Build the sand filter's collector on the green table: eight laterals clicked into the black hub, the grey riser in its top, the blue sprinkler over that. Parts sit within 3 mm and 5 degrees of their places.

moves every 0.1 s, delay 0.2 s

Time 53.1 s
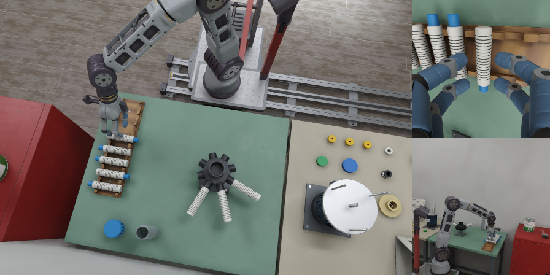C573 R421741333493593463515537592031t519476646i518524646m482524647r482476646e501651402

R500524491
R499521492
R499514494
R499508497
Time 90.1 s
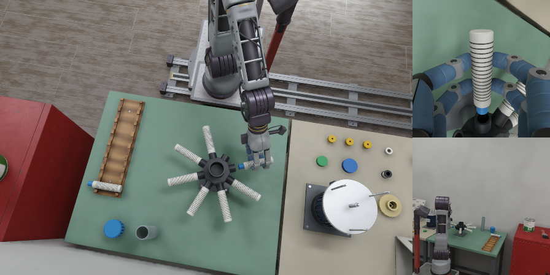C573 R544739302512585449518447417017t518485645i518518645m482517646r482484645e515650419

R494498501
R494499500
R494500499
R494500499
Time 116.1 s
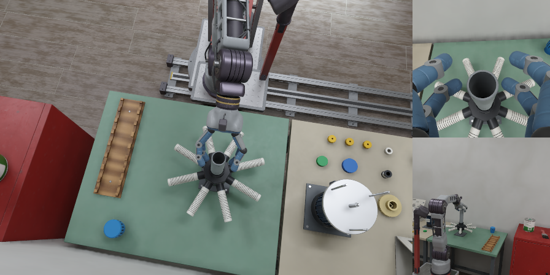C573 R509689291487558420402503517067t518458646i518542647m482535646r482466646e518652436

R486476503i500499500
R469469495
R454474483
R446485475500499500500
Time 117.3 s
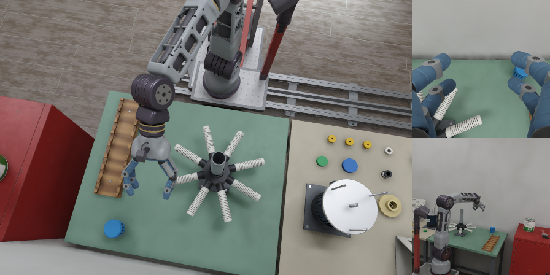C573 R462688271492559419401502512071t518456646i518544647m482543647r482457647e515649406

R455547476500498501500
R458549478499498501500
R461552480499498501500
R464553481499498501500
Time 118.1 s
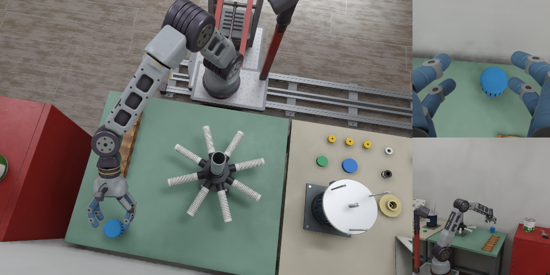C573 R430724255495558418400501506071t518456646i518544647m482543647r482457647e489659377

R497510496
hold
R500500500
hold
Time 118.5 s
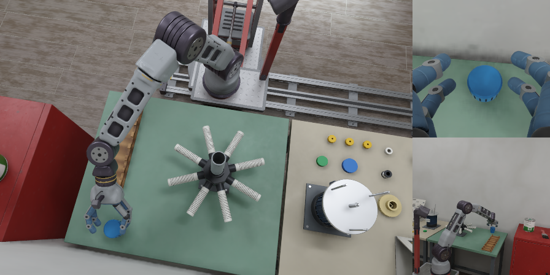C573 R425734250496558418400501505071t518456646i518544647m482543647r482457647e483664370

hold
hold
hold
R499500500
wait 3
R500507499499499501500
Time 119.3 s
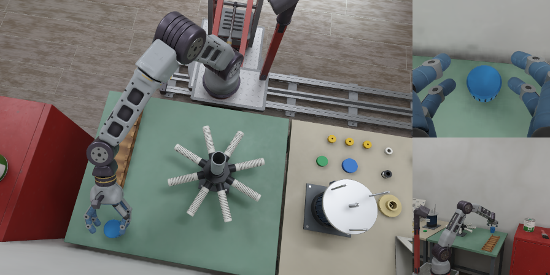C573 R425734250496558418400501505071t518456646i518544647m482543647r482457647e483664370

R500514497
R499519494
R499516491
R500514492
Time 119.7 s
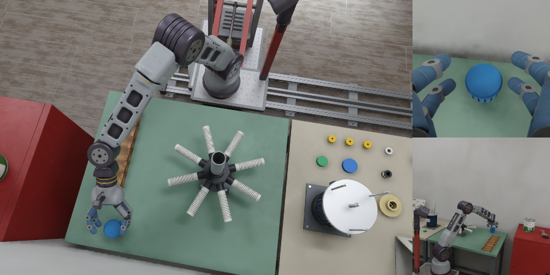C573 R424738250496557418400500504071t518456646i518544647m482543647r482457647e482665369

R500509494
R500505497
hold
hold
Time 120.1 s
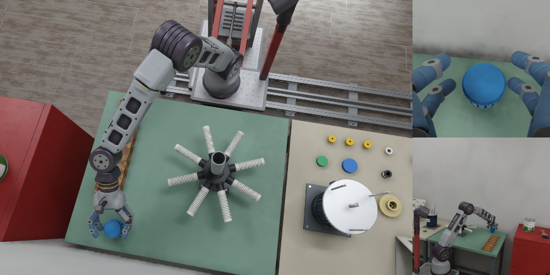C573 R424742247496557418400500504071t518456646i518544647m482543647r482457647e480667366

Rm500491500r500508500
Rm500484501r500515501
Rm500478497r500522497
Rm500478495r500522495
Rm500478495r500522495
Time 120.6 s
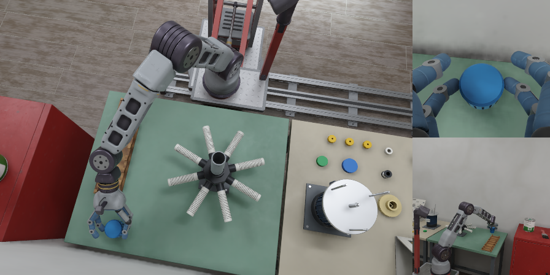C573 R424743247496557418400500504071t518456646i518544647m482535648r482465647e480667366

Rm500478495
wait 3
R500491500
R502479501
R510462506
R521451511
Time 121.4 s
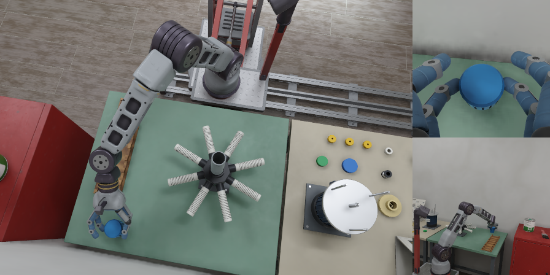C573 R424741247496557418400500504071t518456646i518544647m482534647r482466647e480667366

R532444517
R538447521
R542449523501500500500
R544451524
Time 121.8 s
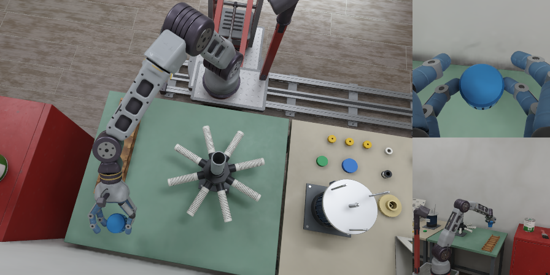C573 R433721252496557418400500504071t518456646i518544647m482534647r482466647e489660374

R546453525
R548454526500500500500
R549456526
R549457526
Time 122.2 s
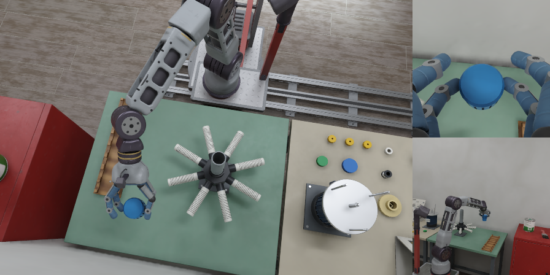C573 R451702261496557418400500505071t518456646i518544647m482534647r482466647e503653390

R550459527
R551460527
R552462528501500500500
R553464528
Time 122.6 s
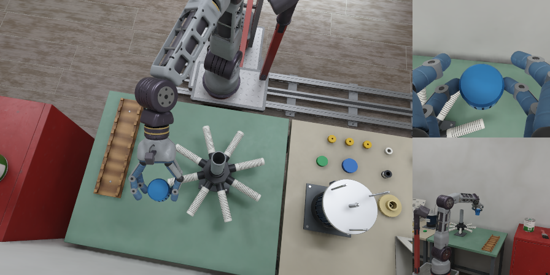C573 R471685272496557418400499505071t518456646i518544647m482534647r482466647e515649406

R555467530
R555472530500500499500
R553481529
R547490525
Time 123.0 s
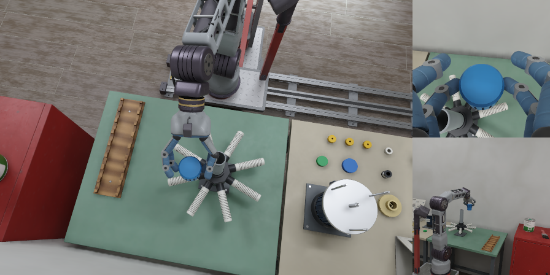C573 R490673282496557418400499505071t518456646i518544647m482534647r482466647e521650423

R530503516500500500500
R513512506
R502512500
hold
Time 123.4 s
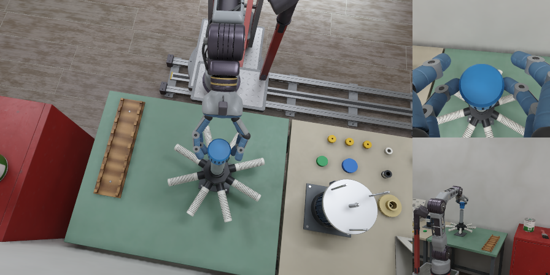C573 R509669292495557418400499505071t518456646i518544647m482534647r482466647e520652436

hold
hold
R500501499
R499502498501500500500
R499504498
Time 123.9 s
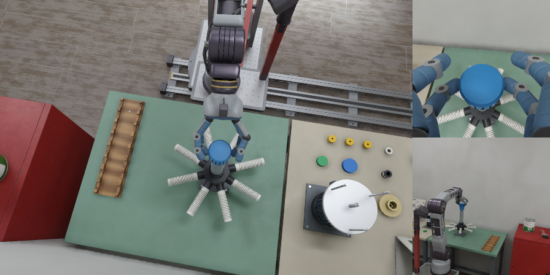C573 R509671292496557418400500505071t518456646i518544647m482534647r482466647e520652436

R500505499
R500505500
R500506500
R500506500
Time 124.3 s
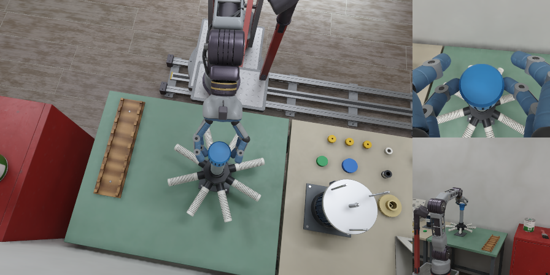C573 R509672291496558419400500505071t518456646i518544647m482534647r482466647e520652436

R500506500
R500505500
R500506500
R500506500
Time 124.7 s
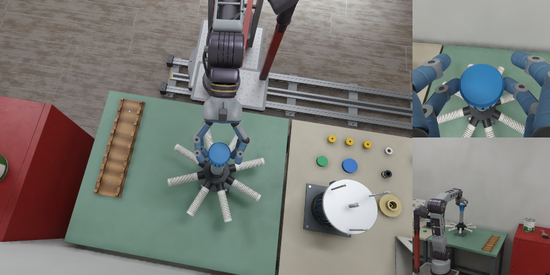C573 R509675291496558419400500505071t518456646i518544647m482534647r482466647e520652436

R500506500
R500506500
R500506500
R500506500
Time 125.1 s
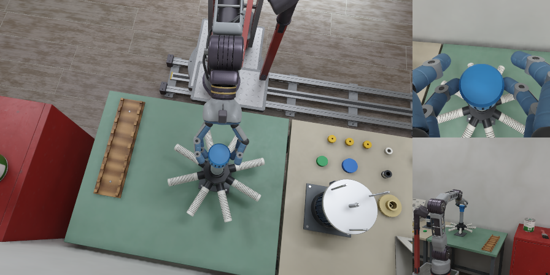C573 R509677291496558419400500505071t518456646i518544647m482534647r482466647e520652436

R500506500
R500505500
hold
R500500500
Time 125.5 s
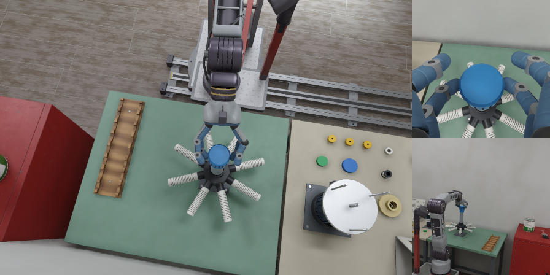C573 R509679292496558418400500505071t518456646i518544647m482534647r482466647e520652437

hold
hold
hold
hold
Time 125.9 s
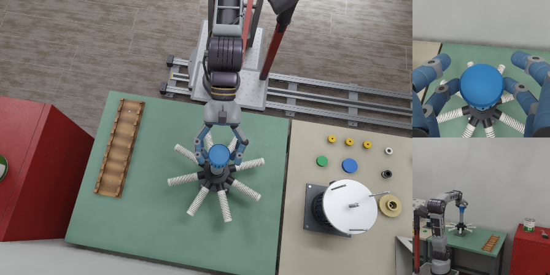C573 R509679292496558419400500505071t518456646i518544647m482534647r482466647e520652437

hold
R500500500m500488498r500512498
R500499500m500499500r500501500
Rt500499500i500501500m500501500r500499500
hold
Rt500498500i500502500m500501500r500499500
R500499500t500498500i500502500
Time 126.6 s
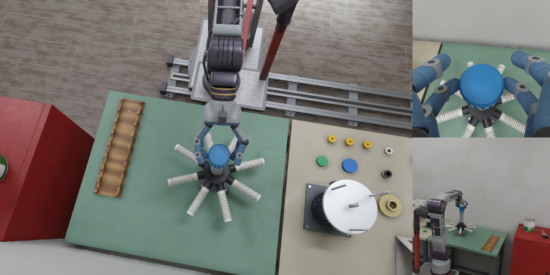C573 R509679292496558419400500505072t518456646i518544647m482536647r482464647e520652437

Rt500495500i500505500m500504500r500496500
R500499501t500492500i500508500m500510499r500490499
Rt500490500i500511500m500516499r500484499
R500499503t500490500i500511499m500517499r500483499
R500496507t500492500i500509500m500513500r500487500
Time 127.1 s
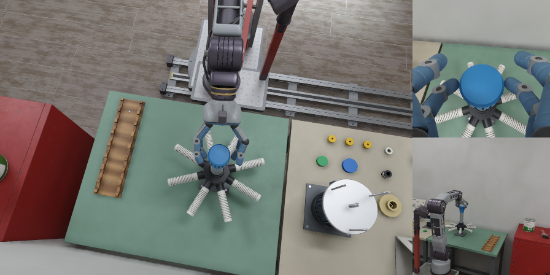C573 R509678292496558419400500505083t518450647i518549647m482540647r482460647e520652437

R501490515t500497500i500504500m500507500
R502477527501500500500i500501500
R502464538502501500500t500502500i500498500
R502456541i500498500
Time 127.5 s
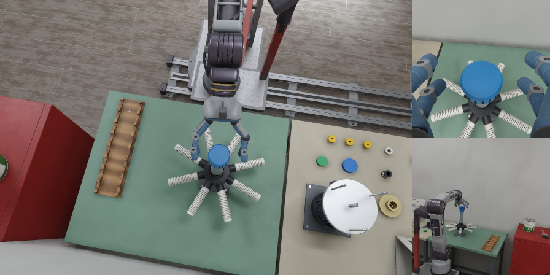C573 R509677295496558419400500505105t518440647i518561647m482557647r482443647e520653439

R502457537i500498500
R501467527499500500500
R501479517
R501491507499499500500
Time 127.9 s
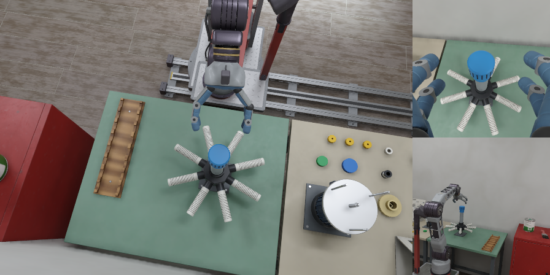C573 R510661309495559419400499506101t518442647i518559647m482558647r482442647e521656449

hold
hold
hold
hold
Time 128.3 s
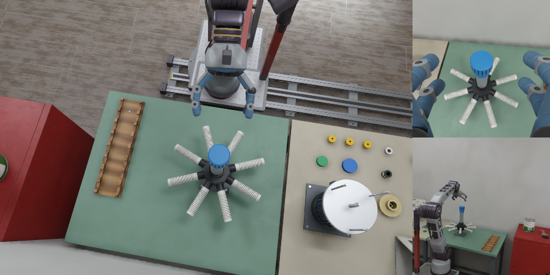C573 R510655314496558418400499505100t518442647i518558647m482558647r482442647e522657451

hold
hold
hold
hold
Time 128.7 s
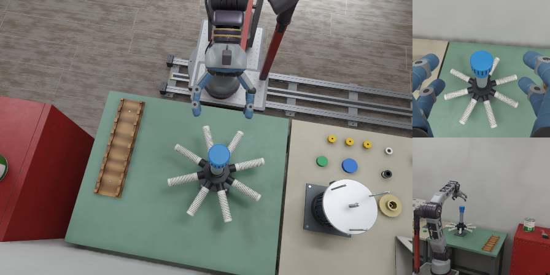C573 R510655314496558418400499505100t518442647i518558647m482558647r482442647e522657451

hold
hold
hold
hold
